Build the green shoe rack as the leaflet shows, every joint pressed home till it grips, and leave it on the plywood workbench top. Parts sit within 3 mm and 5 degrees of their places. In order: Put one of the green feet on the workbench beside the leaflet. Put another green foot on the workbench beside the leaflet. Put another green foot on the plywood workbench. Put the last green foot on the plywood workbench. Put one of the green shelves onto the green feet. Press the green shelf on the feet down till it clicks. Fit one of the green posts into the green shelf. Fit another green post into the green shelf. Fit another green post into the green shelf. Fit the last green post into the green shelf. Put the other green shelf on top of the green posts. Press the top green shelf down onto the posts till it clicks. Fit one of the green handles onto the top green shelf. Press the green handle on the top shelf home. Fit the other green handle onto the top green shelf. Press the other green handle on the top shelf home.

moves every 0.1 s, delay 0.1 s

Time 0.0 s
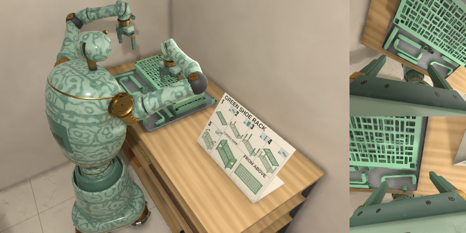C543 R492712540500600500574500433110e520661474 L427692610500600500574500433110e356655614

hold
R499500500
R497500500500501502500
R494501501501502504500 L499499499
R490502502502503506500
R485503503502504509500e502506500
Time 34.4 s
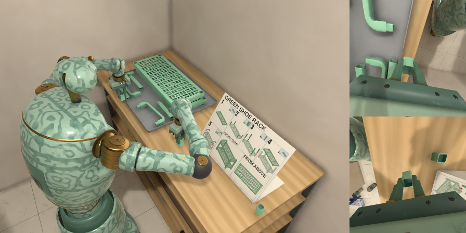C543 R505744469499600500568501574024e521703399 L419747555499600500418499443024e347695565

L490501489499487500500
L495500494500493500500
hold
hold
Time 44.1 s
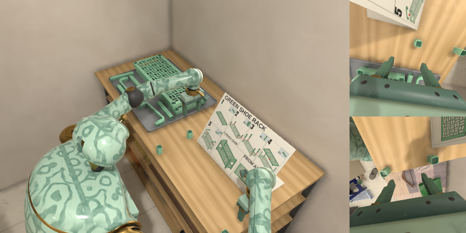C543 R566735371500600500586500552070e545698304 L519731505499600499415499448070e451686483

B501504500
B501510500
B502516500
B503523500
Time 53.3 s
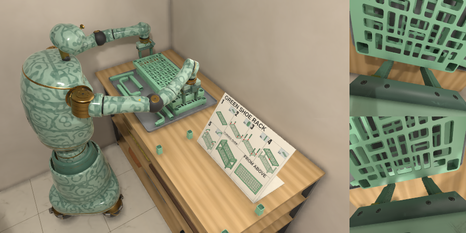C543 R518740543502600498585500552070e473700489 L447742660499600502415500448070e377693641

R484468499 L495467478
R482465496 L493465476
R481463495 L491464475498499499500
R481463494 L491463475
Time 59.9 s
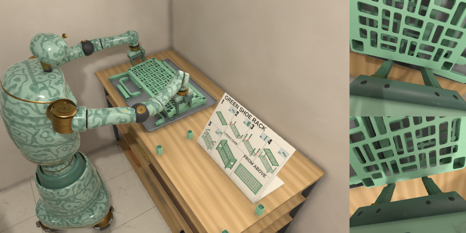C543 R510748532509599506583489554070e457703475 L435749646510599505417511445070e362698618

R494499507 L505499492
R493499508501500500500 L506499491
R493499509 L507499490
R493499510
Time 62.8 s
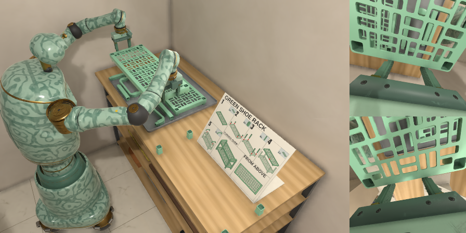C543 R492705504501600500585499553070e461676443 L419706619500600501416501446070e349673624

R493498507
R492499507 L503498490
R492499509 L504498489
R492499510
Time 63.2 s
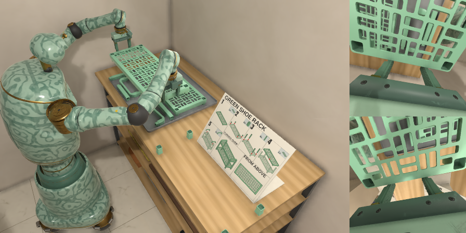C543 R492706504501600499585499553070e461676443 L419706619500600501416500446070e349673624

R491498510 L505498488
R490498510
hold
R491498511 L505498487
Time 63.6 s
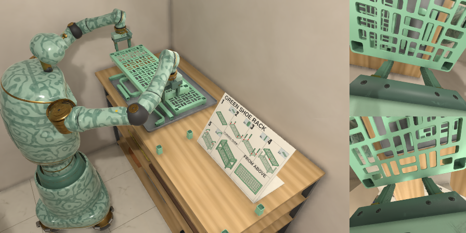C543 R492706504501600499585499553070e460676443 L419706619499600502416500446070e349673624

hold
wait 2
L506498488
B500499500
R491498511 B500497500
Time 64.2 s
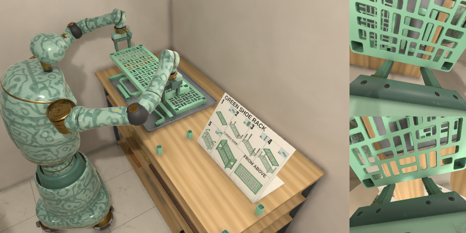C543 R492706504501600499585499553070e460676443 L419706619499600502416500446070e349673623

B500495500
B500494500
B500493500
B500491500
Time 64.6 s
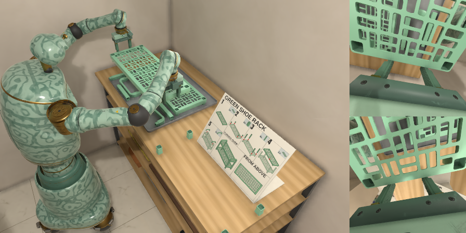C543 R493706502501600499585499553070e461676442 L420706618499600502416500446070e350673622

B500490500
B500490500
B500490500
B500490500
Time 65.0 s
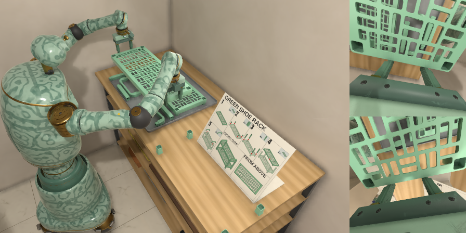C543 R496706499501600499585499553070e464676439 L422706614499600502416500446070e353673619

B500490500
B500490500
B500491500
B500492500
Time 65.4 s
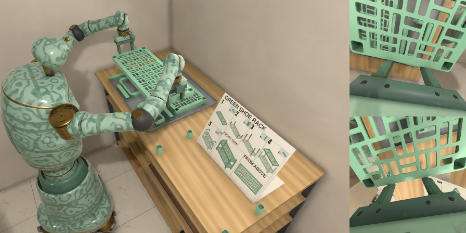C543 R498706495501600499585499553070e466676435 L424706611499600502416500446070e355673615

B500493500
B500494501
B500496500
B500497500
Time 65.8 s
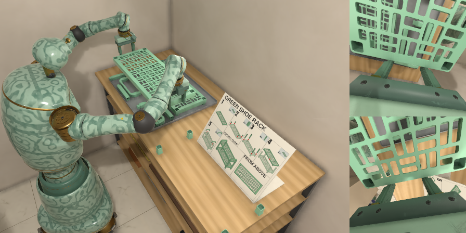C543 R500706493501600499585499553070e468676433 L426706608499600502416500446070e356673612

hold
hold
B500498500
B500496500
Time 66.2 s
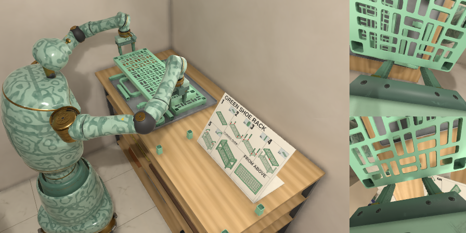C543 R500706492501600499585499553070e468676432 L426706607499600502416500446070e357673612

B500495500
B500493500
B500492500
B500491500
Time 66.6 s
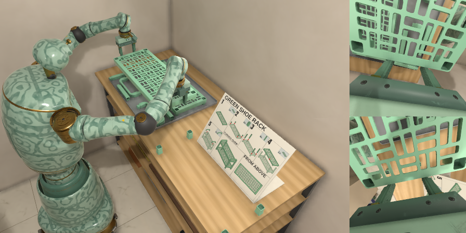C543 R501706490501600499585499553070e469676430 L427706606499600502416500446070e358673610

B500491500
B500490500
B500489500
B500489500
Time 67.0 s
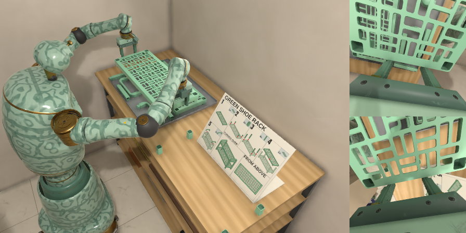C543 R503706487501600499585499553070e471676427 L430706602499600502416500446070e360673606

B500490500
B500491500
B500492500
B500492500
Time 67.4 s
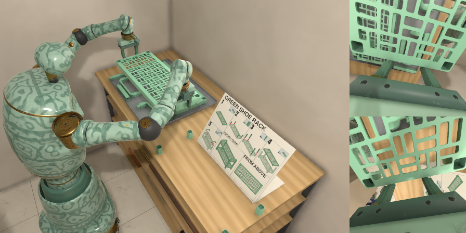C543 R506706483501600499585499553070e474676423 L432706599499600502416500446070e362673603

B500493500
B500495500
B500497500
L505498488
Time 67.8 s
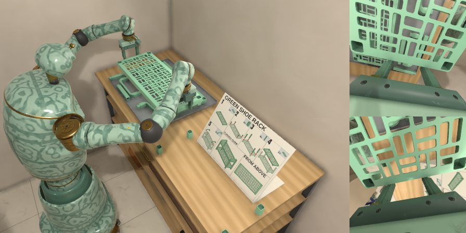C543 R507706481501600499585499553070e475676421 L434706596499600502416500446070e364673600

B500499500
B500498500
B500497500
B500496500
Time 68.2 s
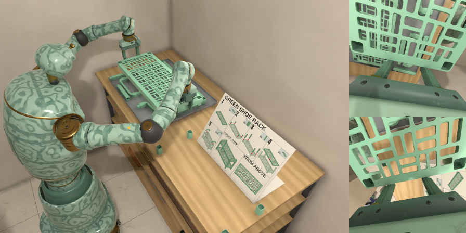C543 R508706480501600499585499553070e476676420 L434706596499600502416500446070e364673600

B500494500
B500492501
B500492501
B500491500
